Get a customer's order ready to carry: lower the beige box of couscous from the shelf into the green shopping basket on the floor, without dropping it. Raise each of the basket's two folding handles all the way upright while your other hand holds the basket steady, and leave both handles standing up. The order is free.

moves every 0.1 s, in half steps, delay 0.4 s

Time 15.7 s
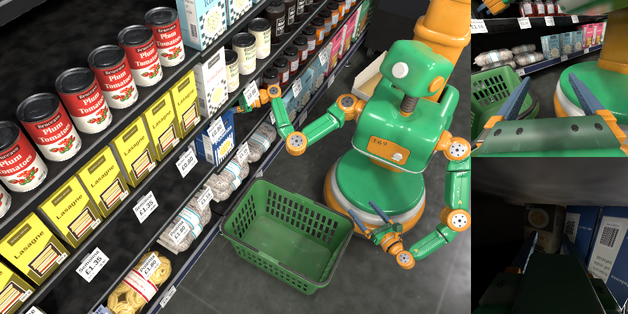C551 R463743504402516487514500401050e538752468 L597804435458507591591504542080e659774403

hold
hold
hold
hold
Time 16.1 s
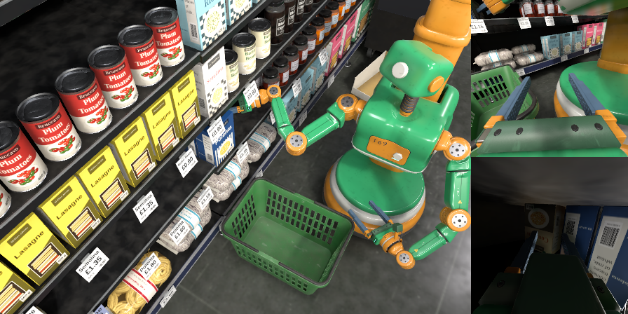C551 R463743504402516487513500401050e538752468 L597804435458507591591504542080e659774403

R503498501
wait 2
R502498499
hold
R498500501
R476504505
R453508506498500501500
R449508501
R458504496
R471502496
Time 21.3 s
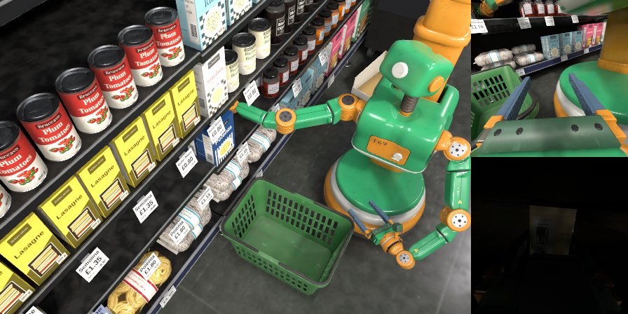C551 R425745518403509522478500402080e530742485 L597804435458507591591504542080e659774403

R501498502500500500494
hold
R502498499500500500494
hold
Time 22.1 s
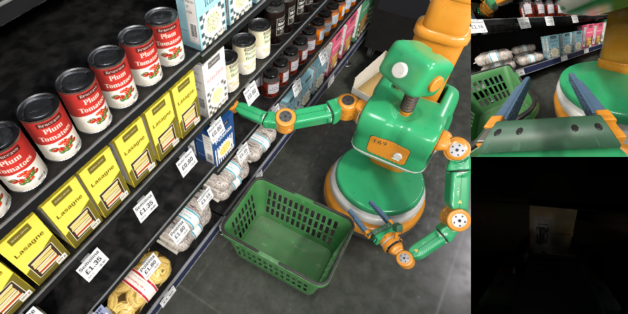C551 R425745518403509522478500402059e530742485 L597804435458507591591504542080e659774403

hold
R510484505501506502500
R519470512501512504500
R527468522505522507500
R534474530507530508500
R548480531511532507500
R562482530515530505500
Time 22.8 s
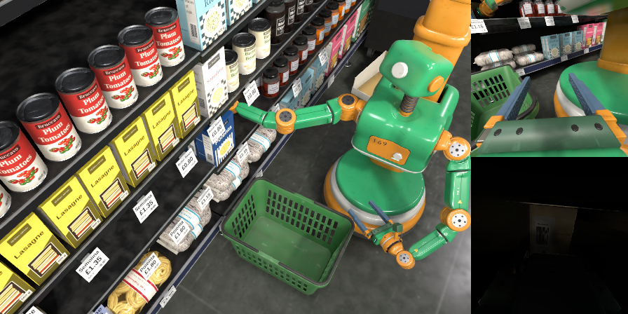C551 R426744519403508525475500403059e530740482 L597804435458507591591504542080e659774403

R577484525521522505500
R586486515527512503500e538582458
R578486503529498502500e539600484
R563488492526484501500
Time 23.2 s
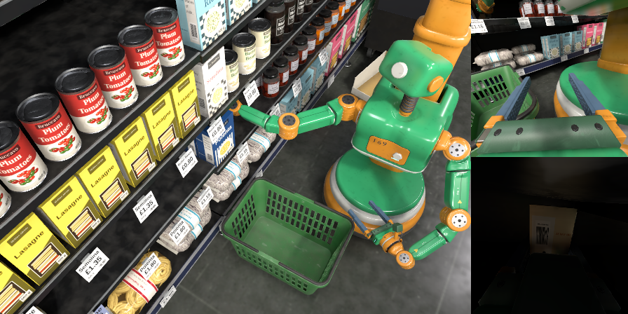C551 R434739525411502545455505411059e534740472 L597804435458507591591504541080e659774403

R548490485523476500500
R537490480519476499500
R528492483515480501500
R519492487511486500500
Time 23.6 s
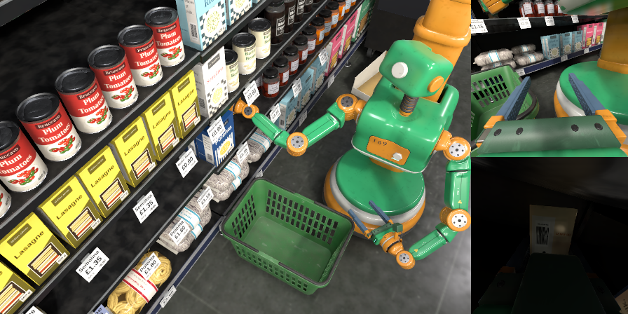C551 R451737526412492547453520414059e542760468 L597804435458507591591504541080e659774403

hold
R504494499501498502500
hold
R502496499501500502500
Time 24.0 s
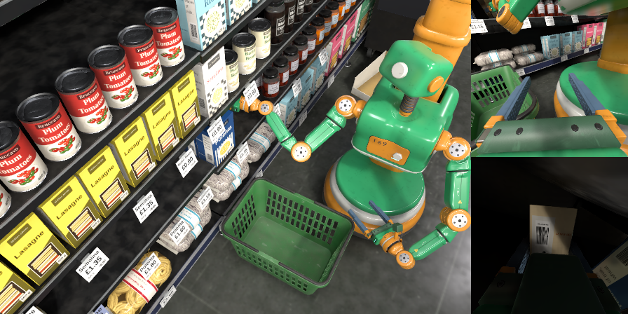C551 R459736523405488530468531411059e545770474 L597804435458507591591504542080e659774403

hold
hold
R513496495509494501500
R524494489517486500500
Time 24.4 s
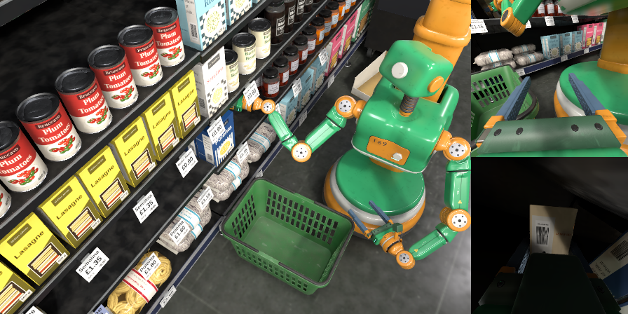C551 R459735522405488528469532411059e545770474 L597804435458507591591504542080e659774403

R533492486523482500500
R540492481528478500500
R544492475530476502500
R547492472529474502500
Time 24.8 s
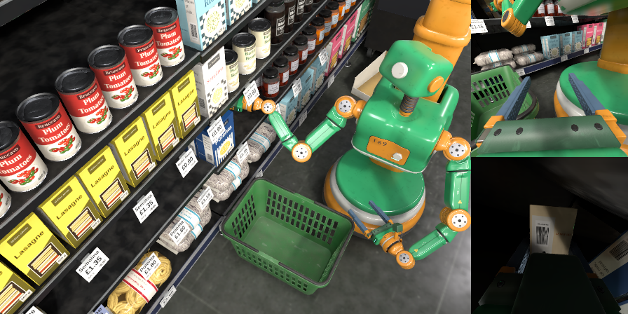C551 R461736521404487525472536411059e547774478 L597804435458507591591504542080e659774403

R550492469524472502500e530526557
R552492466522470503500
R553494464518468504500
R556496460514466503500
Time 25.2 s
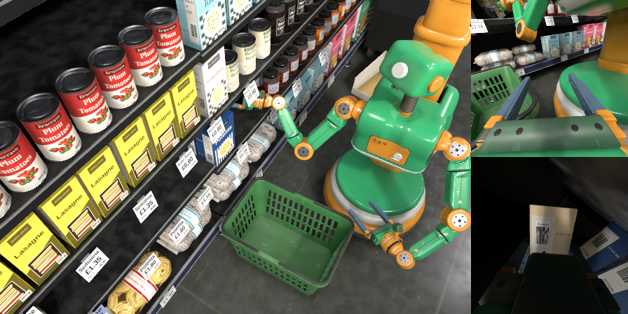C551 R469735516401484505487554417059e553781489 L597804435458507591591504542080e659774403

R555498459511464500500
R555498459506464498500
R553498459501462496500
R549500461497462492500
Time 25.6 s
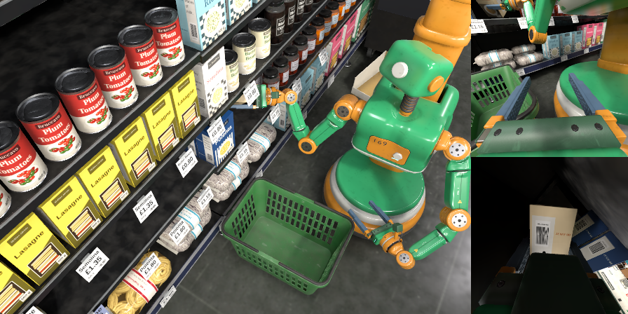C551 R480734508404484479505566425059e559785499 L597804435458507591591504542080e659774403

R547504459496464489500
R544506458495466487500
R543512454496466484500
R543518448500466483500
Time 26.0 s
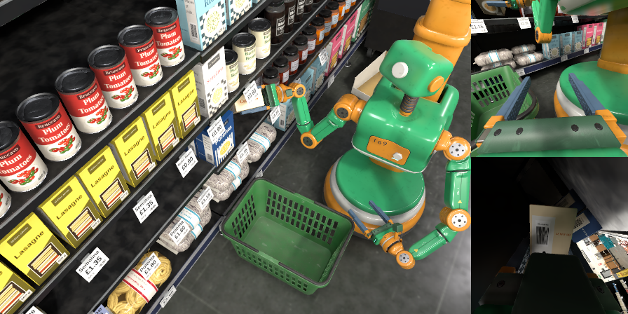C551 R492735499413488453528568432059e560784506 L597804435458507591591504542080e659774403

R543526442504466482500
R539532437508468480500
R535542432512470481500
R531550427515470484500
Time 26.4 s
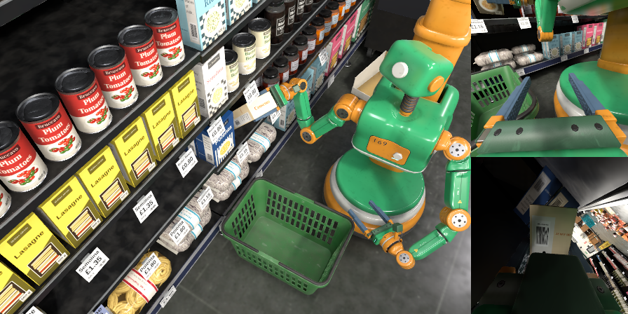C551 R501738489426497432551562441059e561784510 L597804435458507591591504542080e659774403

R526556425520472486500
R519560425525474487500
R515566424526476488500
R511568426528478490500
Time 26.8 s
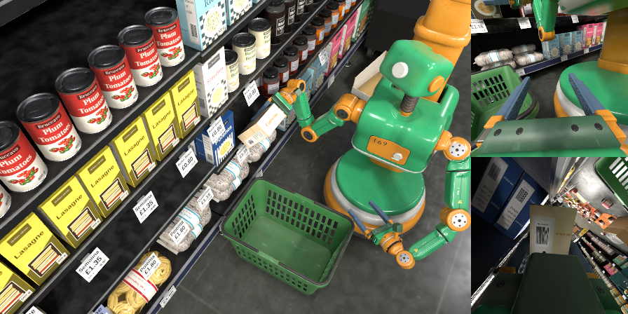C551 R509746475444512418572557460059e562784511 L597804435458507591591504542080e659774403

R511570430529478492500
R511570436530478493500e481494488
R514570444530478493500
R516570450530478493500
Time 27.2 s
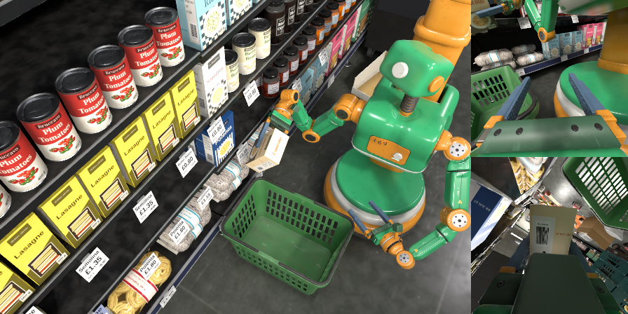C551 R512761458463533413583554485059e561783510 L597804435458507591591504542080e659774403

R518568455530480493500
R519564463528482494500
R516548475521486494500
R512532485516490496500
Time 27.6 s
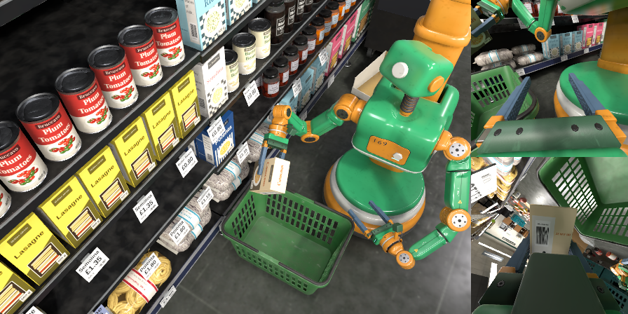C551 R514777444480554419586549511059e556781508 L597804435458507591591504542080e659774403

R506514493
R503502497500498500500
hold
hold
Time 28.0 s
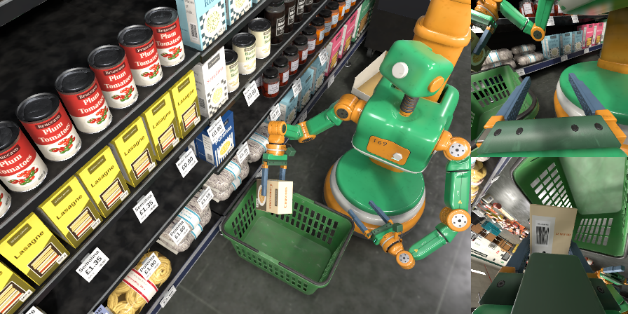C551 R518790437492570429586541531059e551779506 L597804435458507591591504542080e659774403

R507514495508496497500
R513534489518490496500
R518550485524486495500
R520558486528484496500
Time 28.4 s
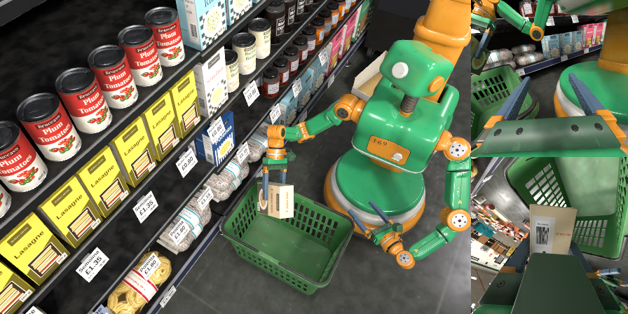C551 R518791436494571430585540533059e551779505 L597804435458507591591504542080e659774403

R523562492531484497500
R522560496531486497500
R522556501532486499500
R518554504532486501500
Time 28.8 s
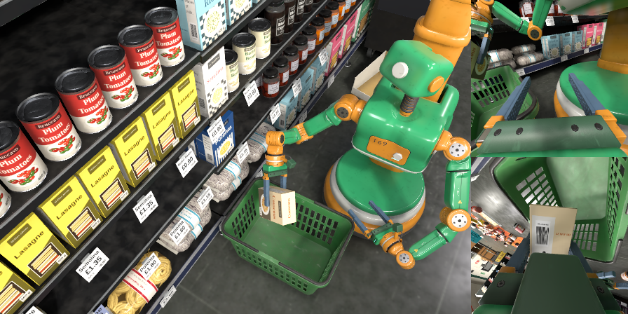C551 R521800434501581441584531545059e548777501 L597804435458507591591504542080e659774403

R518550508533488503500
R517548511534490505500
R514544514532490507500
R510540516530492512500
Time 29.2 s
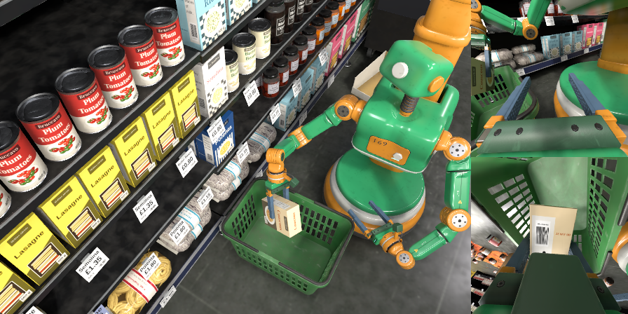C551 R525814433508593464578517560059e546776494 L597804435458507591591504542080e659774403

R507538512528492518500
R502542510526494518500
R500558506516496513500
R501574502505498507500
